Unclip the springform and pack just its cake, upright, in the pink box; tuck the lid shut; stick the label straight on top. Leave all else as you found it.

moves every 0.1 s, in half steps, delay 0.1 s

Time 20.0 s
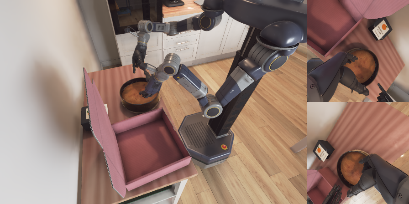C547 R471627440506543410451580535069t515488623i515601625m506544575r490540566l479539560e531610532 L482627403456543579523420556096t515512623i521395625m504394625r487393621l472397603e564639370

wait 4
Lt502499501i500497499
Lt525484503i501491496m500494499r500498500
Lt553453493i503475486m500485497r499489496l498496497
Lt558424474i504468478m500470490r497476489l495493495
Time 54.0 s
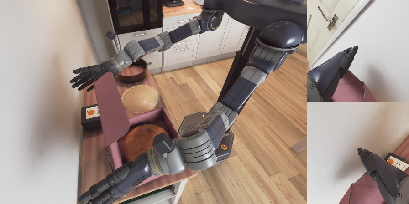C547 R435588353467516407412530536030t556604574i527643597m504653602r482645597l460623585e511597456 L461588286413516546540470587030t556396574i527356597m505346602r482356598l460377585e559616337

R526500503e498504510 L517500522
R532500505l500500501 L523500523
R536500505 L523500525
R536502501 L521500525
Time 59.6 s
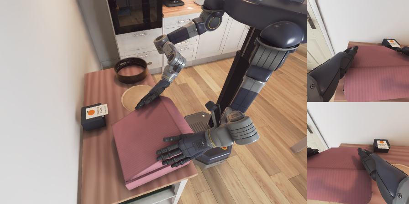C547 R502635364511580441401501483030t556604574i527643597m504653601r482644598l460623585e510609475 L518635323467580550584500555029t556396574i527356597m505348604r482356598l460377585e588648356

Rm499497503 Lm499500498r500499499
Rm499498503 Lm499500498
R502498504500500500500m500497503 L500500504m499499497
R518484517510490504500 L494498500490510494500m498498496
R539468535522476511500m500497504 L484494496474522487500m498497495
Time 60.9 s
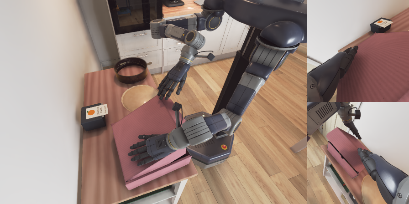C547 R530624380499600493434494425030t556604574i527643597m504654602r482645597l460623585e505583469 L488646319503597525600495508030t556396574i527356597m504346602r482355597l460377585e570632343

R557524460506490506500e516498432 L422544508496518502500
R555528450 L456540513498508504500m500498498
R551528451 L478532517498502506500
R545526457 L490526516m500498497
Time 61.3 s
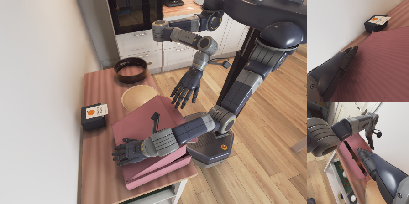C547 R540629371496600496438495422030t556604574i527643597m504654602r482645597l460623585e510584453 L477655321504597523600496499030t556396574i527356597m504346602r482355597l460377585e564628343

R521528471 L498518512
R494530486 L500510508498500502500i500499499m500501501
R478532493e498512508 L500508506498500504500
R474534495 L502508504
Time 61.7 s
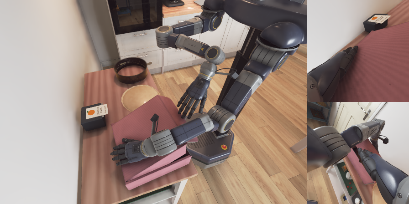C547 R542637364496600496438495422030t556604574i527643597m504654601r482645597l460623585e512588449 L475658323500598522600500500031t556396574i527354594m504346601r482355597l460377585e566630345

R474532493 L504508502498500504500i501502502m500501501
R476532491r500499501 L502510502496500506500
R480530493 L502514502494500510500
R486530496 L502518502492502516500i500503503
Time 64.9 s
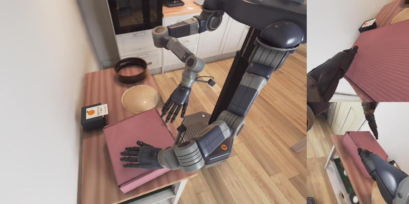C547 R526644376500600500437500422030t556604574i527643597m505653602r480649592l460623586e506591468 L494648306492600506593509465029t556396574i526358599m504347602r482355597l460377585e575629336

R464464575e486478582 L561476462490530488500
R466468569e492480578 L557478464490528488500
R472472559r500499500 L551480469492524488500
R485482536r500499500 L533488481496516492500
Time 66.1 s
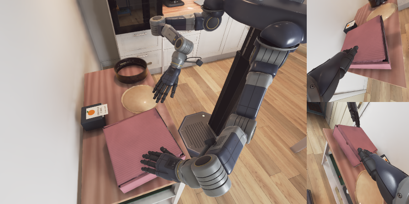C547 R518636392500600500438500422030t556604574i527643597m505653602r482645598l460623586e504587487 L508643297503600499582497443029t556396574i526358599m504347602r482355597l460377585e576622327

hold
Rr500500499
hold
R502502488
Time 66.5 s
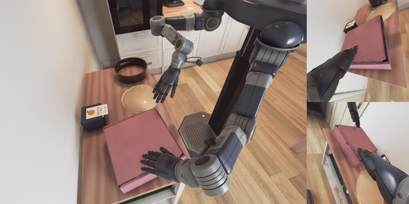C547 R518636392500600500438500422030t556604574i527643597m505653602r482645597l460623586e504587487 L508643297503600499582497443029t556396574i526358599m504347602r482355597l460377585e576622327

R507510454500498500500
R512518422500496500500e502508424
R513522406500496502500e509506406
R516526412500496502500e514510416
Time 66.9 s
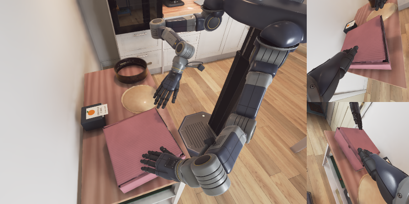C547 R519639380500600500439501421030t556604574i527643597m505653602r482645597l460623586e505588471 L508643297503600498582497443029t556396574i526358599m504347602r482355597l460377585e576622327

R516534434e516520436
R513542458e515522456
R509544480
R508540494
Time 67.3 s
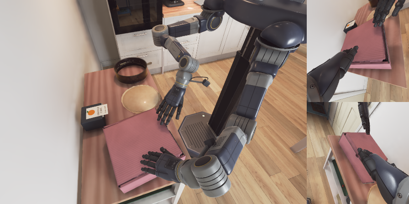C547 R522648366500600501440501420030t556604574i527643597m505653602r482645597l460623586e508592460 L508643296503600499582497443029t556396574i526358599m504347602r482355597l460377585e576622327

R504532498
R502526502m499500500
R500520502
R500516502500500498500
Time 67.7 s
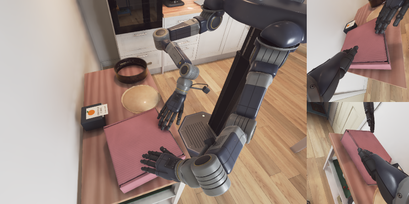C547 R522654365499600500440499420031t556604574i527643597m505656599r482645597l460623586e509596460 L508643297503600499582497443029t556396574i526358599m504347602r482355597l460377585e576622327

hold
Ri500501499m500497504
Ri500500499m500496504
hold
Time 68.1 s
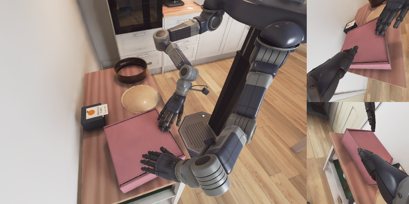C547 R522656365499600499440499420032t556604574i527644596m504656598r482645597l460623586e509597460 L508643297503600499582497443029t556396574i526358599m504347602r482355597l460377585e576622327

R500496506m500496505
R498482512m500495506
R497468518m500495506e490478514
R493458526i500500501e489472520
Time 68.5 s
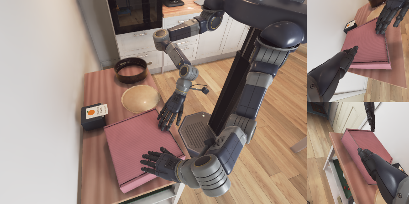C547 R522653366500600500440500420029t556604574i527643596m504652603r482645597l460623586e508595462 L508643296503600499582497443029t556396574i526358599m504347602r482355597l460377585e576622327

R487456536m500501499e487476534
R475458553m500502498e485480552
R466462567e484478572
R460462573
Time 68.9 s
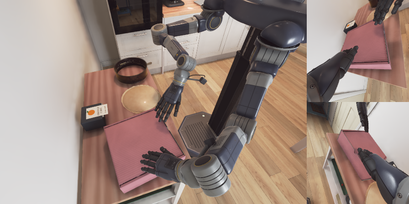C547 R517644376500600500440500420029t556604574i527644597m504653603r482645597l460623586e505589474 L508643297503600499582497443029t556396574i526358599m504347602r482355597l460377585e576622327

R462464571m500501499
R468470565
R475476549
R489488524e501488526
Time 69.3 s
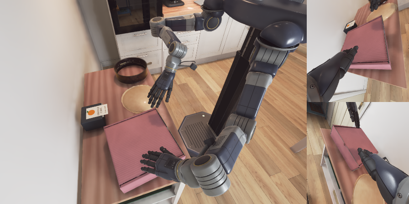C547 R509637391500600499440500420030t556604574i527643597m504654602r482645597l460623586e505587490 L508643297503600499582497443029t556396574i526358599m504347602r482355597l460377585e576622327

hold
R502500502
hold
hold
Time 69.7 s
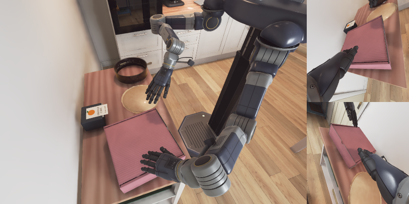C547 R508636392500600500440500420030t556604574i527643597m504654602r482645597l460623586e505586490 L508643297503600499582497443029t556396574i526358599m504347602r482355597l460377585e576622327

hold
R500498502
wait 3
Rt507496502i498497503m500496504r500500501
Rt522473517i495487513m499468521r500487511l500497503
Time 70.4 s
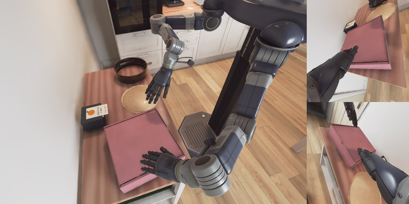C547 R508636392500600500440500420030t557603575i527643598m504653602r482645597l460623586e505586490 L508643297503600499582497443029t556396574i526358599m504347602r482355597l460377585e576622327

Rt518443535i491474521m500417516r503436523l504470518
Rt489417546i491471520m502398477r507402494l513430508
Rt443408534i493474514m503425455r507414459l517422477
Rt447436517i497485507m502470459r506456451l512447459
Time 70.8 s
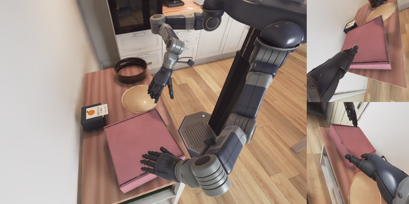C547 R508636392500600500440500420041t557524622i516613621m505548594r488549598l471555596e505586490 L508643297503600499582497443029t556396574i526358599m504347602r482355597l460377585e576622327

Rt461465501
Rt486487497m500499494l504499488
R498498502t492501499i500497501m500500496r500500495l501501495
R474498501494508510500t496512501i500489502
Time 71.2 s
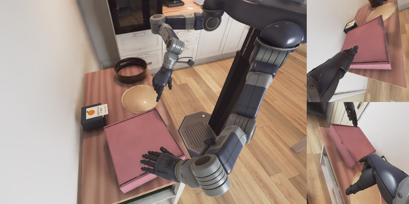C547 R508636392500600500440500420070t517490624i515605624m506543576r490540569l478538562e505586490 L508643297503600499582497443029t556396574i526358599m504347602r482355597l460377585e576622327

R442498502485518520500t498515501i500489502
R414498500479528529500t499513500i500486500
R394498499475534535500t500511500i500489500e504528510
R388498497473536539500t500505500i500489500e506538502
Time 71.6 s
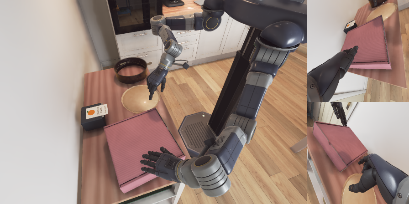C547 R489636391478597488428476435044t515507624i515589625m506544575r490540567l478539560e505590493 L508643297503600499582497443029t556396574i526358599m504347602r482355597l460377585e576622327

R386496497471536541500t500507500i500495500e510552490
R386498495471536541500i500495500e509552480
R386500495473536539500t500502500i500498500e511552466 L502498502
R394506493477532535500t501514498i501484498m500500498r500500498l501500498e511548458
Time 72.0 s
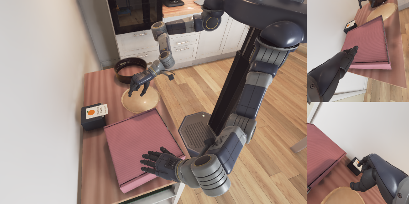C547 R465635390450584480426447460035t515513625i515582625m506544575r490540567l478539560e507601489 L508643297503600499582497443029t556396574i526358599m504347602r482355597l460377585e576622327

R406514493481526529500t500501500i500497500m500500499r500500499l501500499e511538452
R422522490487516518500i499501500e509526456
R438528488492508510500m500500501r500500501l500500501e507514460
R454528489e505510466
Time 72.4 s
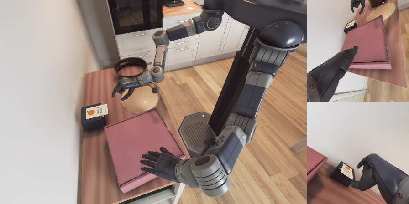C547 R444639388433572480431431479030t515515624i515578625m506544574r490540566l479539559e509607480 L508643296503600499582497443029t556396574i526358599m504347602r482355597l460377585e576621327

R466526493i500501500e503506472
R480516497t500499500
hold
hold
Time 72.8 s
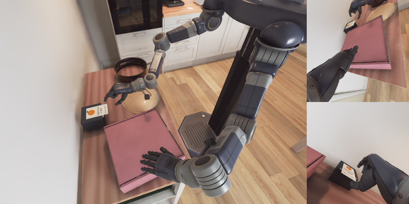C547 R438644386432571480432430480033t515514625i515580625m506544574r490540566l479539560e510608476 L508643296503600499582497443029t556396574i526358599m504347602r482355597l460377585e576622327

hold
hold
R492512498t500505500i500495500
R482526495
R478532495t500505500i500495500
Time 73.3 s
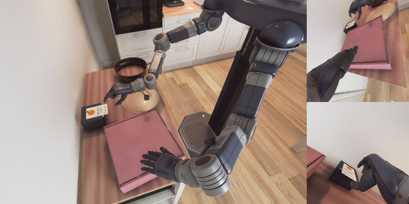C547 R436646385432571480432430480030t515515625i515578625m506544574r490540566l479539560e510609474 L508643297503600499582497443029t556396574i526358599m504347602r482355597l460377585e576622327

R478532497t500504500i500495500
R482524499t500504500i500495500
R486514498t500504500i500495500
R488504498t500504500i500495500
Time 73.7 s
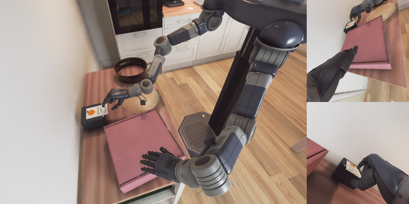C547 R431652384432571480432430480021t515521625i515572625m506543574r490540566l479539560e512611470 L508643296503600499582497443029t556396574i526358599m504347602r482355597l460377585e576622327

R488500498t500505500i500495500
R492496500t500505500i500495500
Rt500505500i500495500
R502496502t500505500i500495500
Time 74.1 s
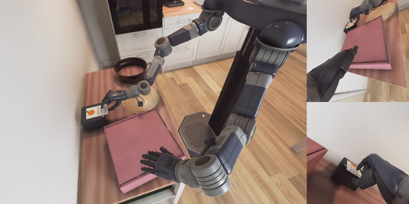C547 R429652383432571480432430480014t516526625i515567626m506543574r490540566l479539560e512610468 L508643296503600499582497443029t556396574i526358599m504347602r482355597l460377585e576622327

Rt499505500i500494500
R500496502t499505500i500494500
R500496502t500505500i501494500
Rt500505500i501494500
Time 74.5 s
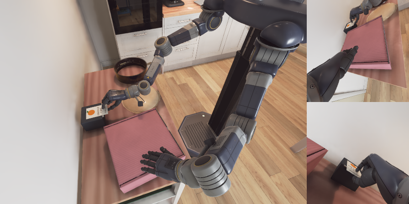C547 R429652383432571480432430480005t515531625i515560626m506544574r490540566l479539560e512610468 L508643296503600499582497443029t556396574i526358599m504347602r482355597l460377585e576622327

R502496502t500505500i501494500
R502494504t500505500i501494500
Rt500506499i500495499
R500496504t500506499i500499499
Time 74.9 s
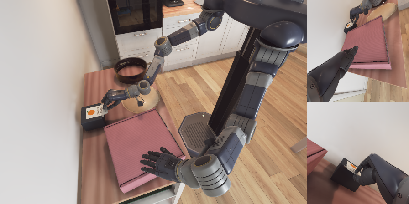C547 R429651383432571480432430480000t515536625i517555626m506544574r490540566l479539560e512610468 L508643296503600499582497443029t556396574i526358599m504347602r482355597l460377585e576622327

Ri500498499
R500498502t500506498i501492498m500500499r500500499l500500499
R498498502t500508497i502486496m500500497r500500497l500500497
R498494502t501511496i503483494l501500497
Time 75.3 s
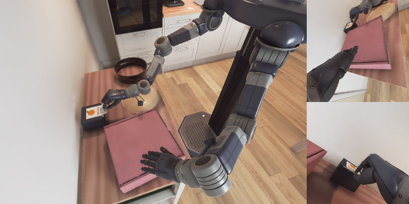C547 R429651383432571480432429480000t515539624i516553626m506544573r490540565l478539559e512610468 L508643297503600499582497443029t556396574i526358599m504347602r482355597l460377585e576622327

R498490502t501512496m500500497r500500497
R496486502m500500497r500500497l501501497
R496482500i502487495m500500497
R496476500m500500497r500500497e494484496
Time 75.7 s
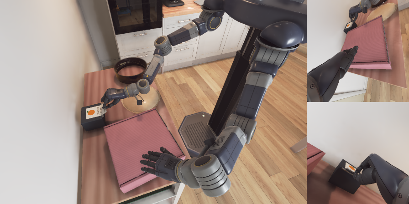C547 R428649383432571480432430480000t516539624i517551625m506544570r490540562l479540556e511609468 L508643296503600499582497443029t556396574i526358599m504347602r482355597l460377585e576622327

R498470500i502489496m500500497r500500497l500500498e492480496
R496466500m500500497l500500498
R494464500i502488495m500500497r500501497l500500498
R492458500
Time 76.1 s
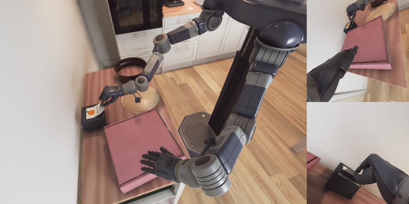C547 R426642382432571480432430480000t515540624i517550625m506544566r490540559l479540553e509605468 L508643297503600499582497443029t556396574i526358599m504347602r482355597l460377585e576622327

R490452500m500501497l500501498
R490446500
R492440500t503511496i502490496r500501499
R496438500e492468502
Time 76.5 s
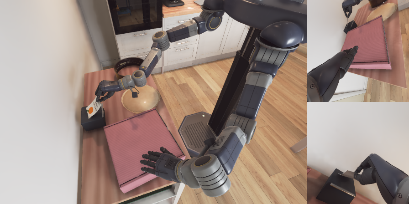C547 R424632382432571480432430480000t514540624i517550625m506545563r490541557l478541551e508600469 L508643296503600499582497443029t556396574i526358599m504347602r482355597l460377585e576622327

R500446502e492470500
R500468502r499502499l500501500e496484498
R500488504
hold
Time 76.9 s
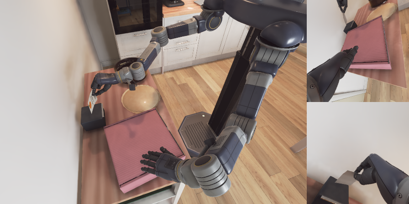C547 R423622381432571480432430480000t514540624i517550625m506545563r490542556l478542551e506596470 L508643297503600499582497443029t556396574i526358599m504347602r482355597l460377585e576622327

hold
R529500479498500500500 L496498502498498500500
R559500454t503508497i501492497 L488498500
R580500436498498500500t503507498i500493498e511504456 L484498500500498500500
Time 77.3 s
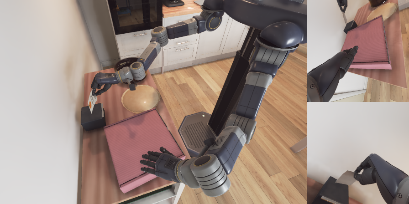C547 R429623376433571479432430480000t514540624i517550625m506545563r490543556l478542551e507597467 L507643296503600498583496444029t556396574i526358599m504347602r482355597l460377585e576621327

R590500427496498500500i500494498e515502448 L484498498500496500500
R594500421496498500500t503506498i500495498e522506439 L484496498
R596500421496496498500m500500501r500500501l501499501e526508433 L488498500500498500500
R596500423e532506431 L494498502
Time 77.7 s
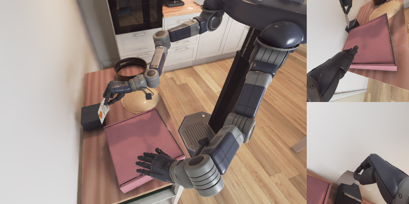C547 R447623360433571477432429481000t514539624i517550625m506545563r490543556l478542551e511598455 L503643296503600498584496445029t556396574i526358599m504347602r482355597l460377585e573619327

R596500423498498498500i501496499m500500502e538502427
R596500423496498498500t504505499r500499501l500500501e544500425
R592498425496498500500e550498427
R580498436498496500500t502505499e548500435
